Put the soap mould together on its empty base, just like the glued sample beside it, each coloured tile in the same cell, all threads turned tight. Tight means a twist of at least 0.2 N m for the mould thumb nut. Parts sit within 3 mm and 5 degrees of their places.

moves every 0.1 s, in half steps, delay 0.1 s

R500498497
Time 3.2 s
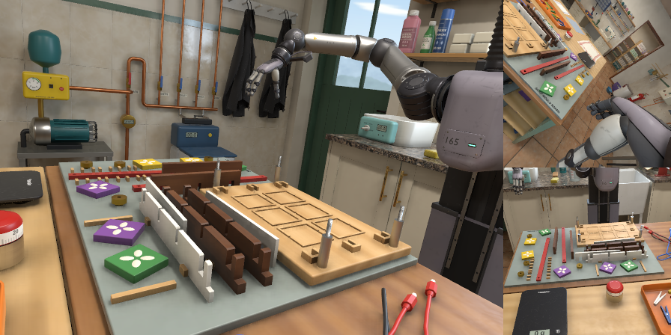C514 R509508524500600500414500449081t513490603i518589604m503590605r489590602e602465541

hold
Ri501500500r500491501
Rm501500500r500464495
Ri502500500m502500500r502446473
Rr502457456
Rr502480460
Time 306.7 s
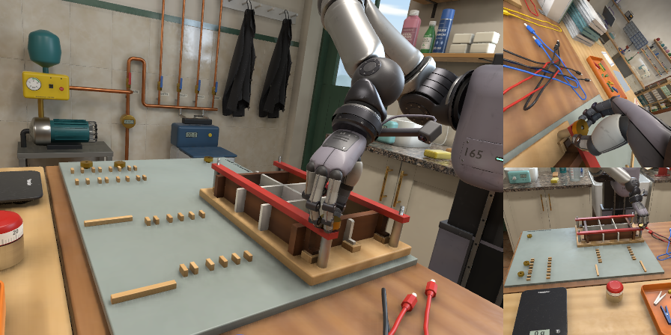C514 R529539354500600501429501430018t512524604i520555606m505554605r492534554e539455434

R502498496500620503500r500500498e525498402
R500498497500620503500t505525491i498486496m499488495r500500498
R501498499499622501500t506525490r500500498
R501498499499622501500
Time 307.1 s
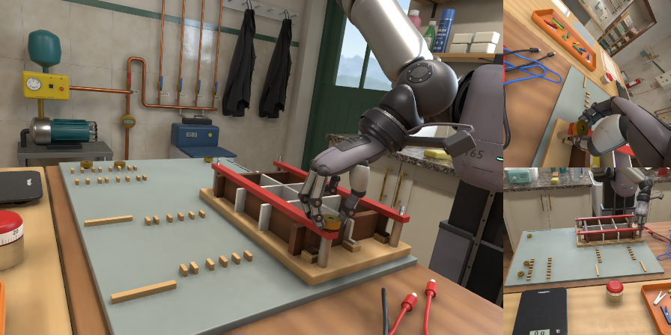C514 R529539354500600500400500496017t510524604i520554605m504552605r492534551e543454418

R500498497500622500500r500500498
R500498497500622500500
R500498497500622500500
R499498499500622500500t507526490r500501499
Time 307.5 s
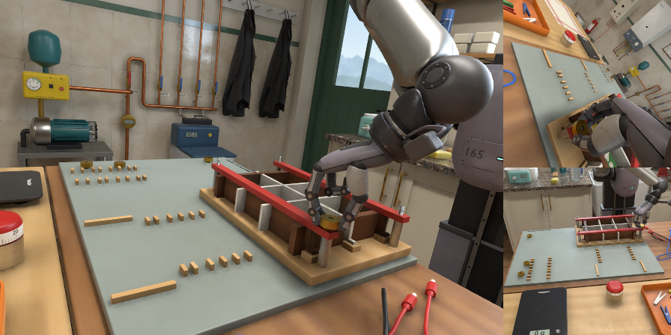C514 R529539354500600500424500566017t511524604i520554606m504552605r492534549e547459404

R499498499500622500500
R499498499500622500500
R499498499500614500500
R497498500500580500500i497486495r500501499
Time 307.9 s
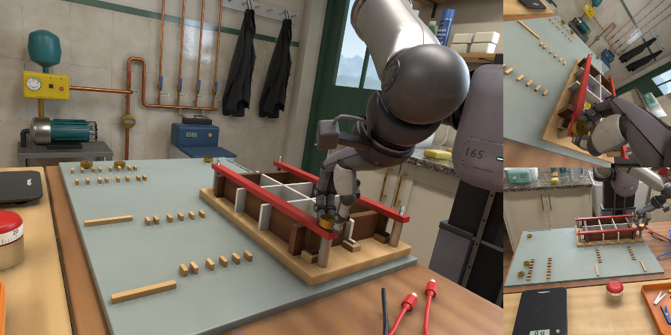C514 R529539354500600501490499600017t511524604i520554606m504552605r492535548e546468397

hold
R499498501
hold
hold
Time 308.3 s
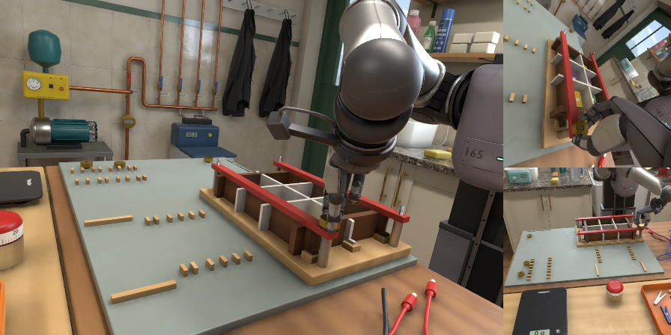C514 R529539353500600501525499597017t512524604i519555606m504552605r492536547e545472396

R499498501499546501500
R499498501499590501500
R499498501499620501500
R499498501497620500500e458518549
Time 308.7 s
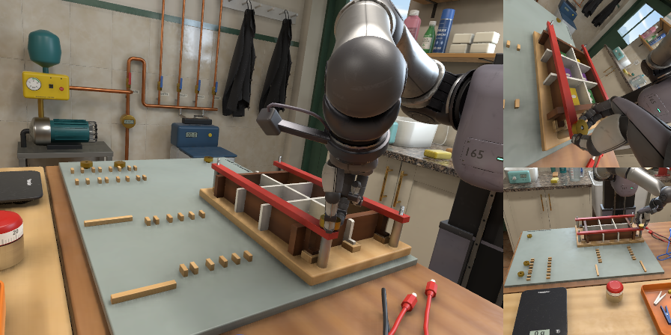C514 R529539353499600501547500588017t512524604i519555606m504552605r492536547e544474397

R499498501499586499500
R499498501499544499500
hold
hold
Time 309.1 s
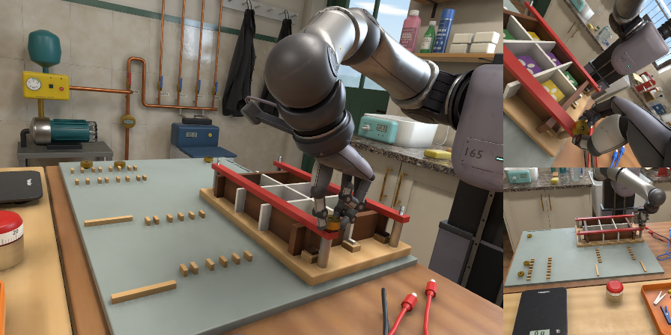C514 R529539353500600501586500551017t511524604i519554606m504553605r492536547e538476403

hold
hold
R500498503499544501500e472514544
R500500503499590501500e450528585
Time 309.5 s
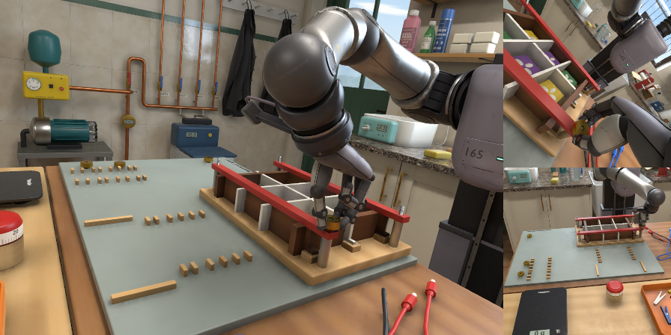C514 R529539353500600501587500550017t511524604i519554606m504553605r492536547e538476404

R500498503499622501500e443534616
R500498503500622500500t509526490e455528618
R501498501499586499500
R500498500499544499500
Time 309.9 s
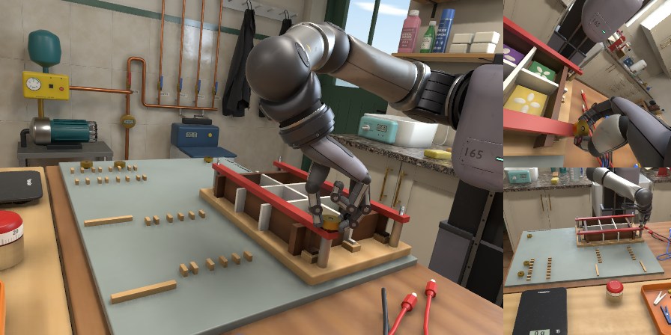C514 R529539354499600501600501491017t507524604i519554605m504554605r492536547e530481420

R501498499t514525490
hold
Rt516525490i498487495m500486494
R501498499499508501500
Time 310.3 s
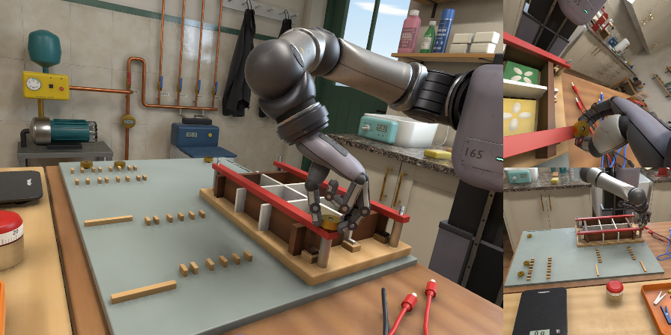C514 R529539354500600501596500473017t506525604i520553605m505554605r492536547e528482425

R500498500499536501500
R500498500499562501500t517526490
R501498501500556500500
R501498501500532500500
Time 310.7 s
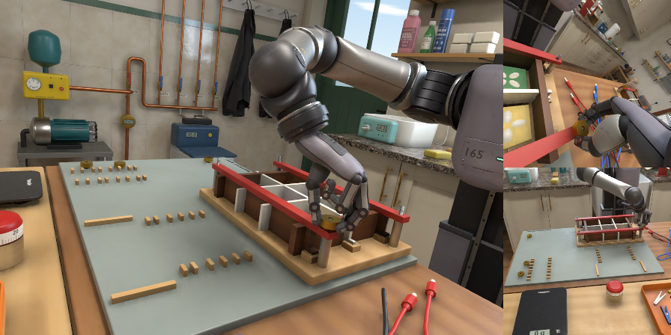C514 R529539353500600500588501452017t507524604i520553605m506554605r492536547e528480430

hold
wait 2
R501496501t510514497i498493498m499492498
R501490501t500499500i500499500m500499500
R501476501t500498500i500502500m500501500
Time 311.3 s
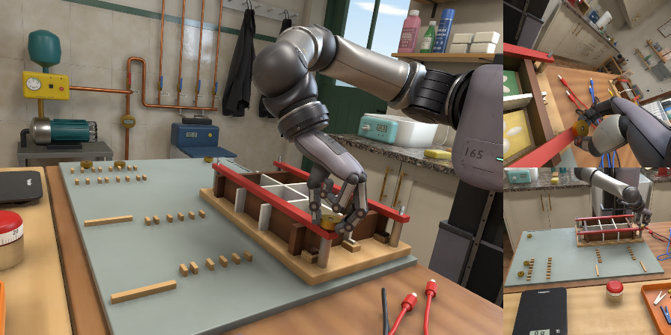C514 R529539353500600500584500445017t507524604i520553605m506554606r492536547e528479433

R501462501t501497500i500503500m500502499
R501462501t501497500i500503500m500503499
R503472500t502493500i500507500m500507500r500499502
R503478497t504493500i500507500m500507500r500499504
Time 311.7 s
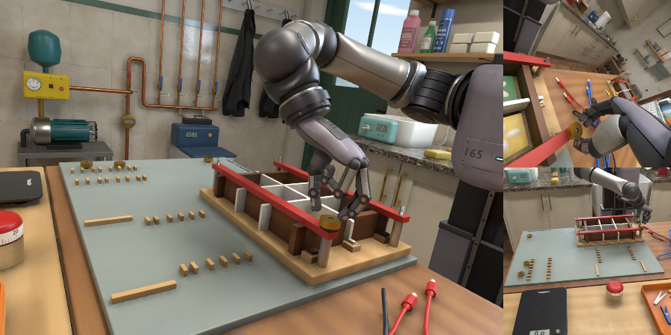C514 R529534354500600500583501444023t507521604i521556606m506557605r492536547e528477434

R503480497t504495501i499505500m499505500r500498505
Rt504498501r500499505
Rt502500500m499500500r500499504
Rt502500500r500500503
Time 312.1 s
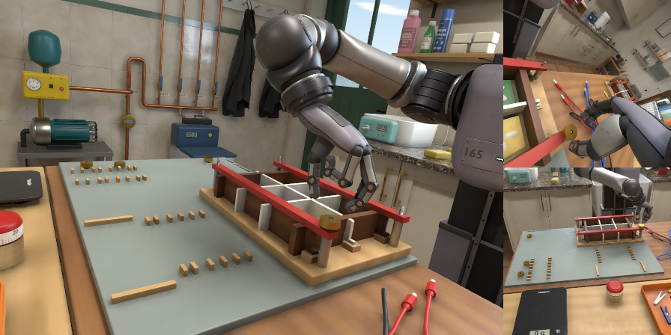C514 R529530354500600500583501444036t511515605i520563606m506564606r492534552e528476434

R501498499
hold
hold
B500495500
B500487500
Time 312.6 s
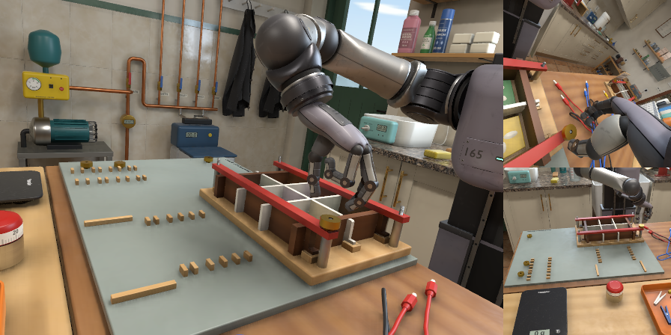C514 R529530354500600500583501444036t513515605i520563606m505564606r492534555e529476434

B500478500
B500469500
B500460501
B500452501
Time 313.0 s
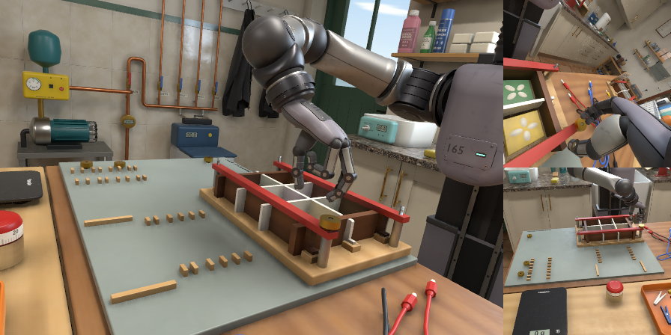C514 R523530362500600501583501444036t513515605i520563606m505564606r492534555e524476441

B500446500
B499441500
B499436501
B500433501
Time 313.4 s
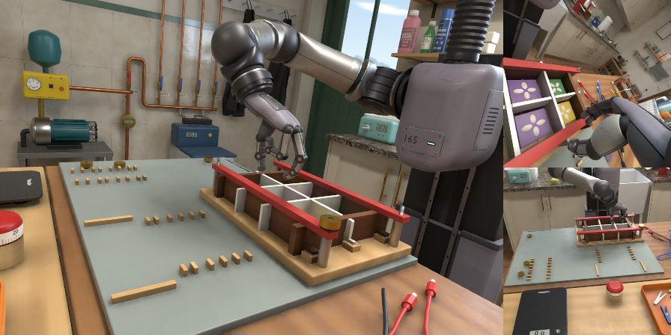C514 R510530383500600501583501445036t513515605i520563606m505564606r492534555e511476460

B500431500
B500431500
B500431501
B500433501
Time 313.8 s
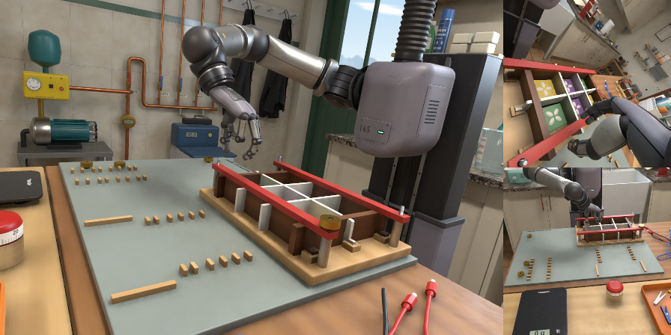C514 R494530408500600500583500445036t513515605i520563606m505564606r492534555e495476485

B500436500
B500441500
B499446501
B499453501
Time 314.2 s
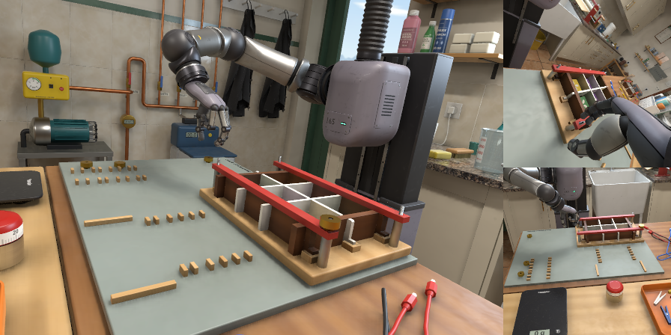C514 R479530430500600500583500445036t513515605i520563606m505564606r492534555e480476508

B500461500
B500469500
B500477500
B500486500
